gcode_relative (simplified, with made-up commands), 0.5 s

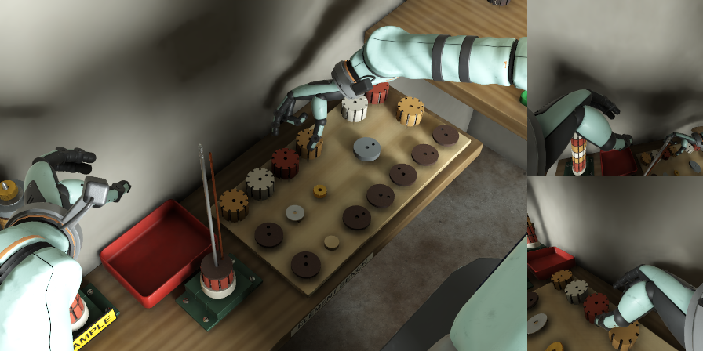R 546 -199 64, -16 62 -77, 97 26 1, 35, tips 13 6 105, 13 72 106, 5 36 62. L 469 180 381, 8 -81 -57, -100 -9 -1, 40, tips 13 -13 104, 18 -65 105, 4 -66 105. Base. Camera 32 378 949, 44 -43 -79, -71 -70 -2

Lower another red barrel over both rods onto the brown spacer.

T1 G91 G1 X-1.7 Y10.4 Z-3.9
T2 G91 G1 X0.0 Y0.0 Z0.0 A0.0 B0.0 C0.0 S40.2
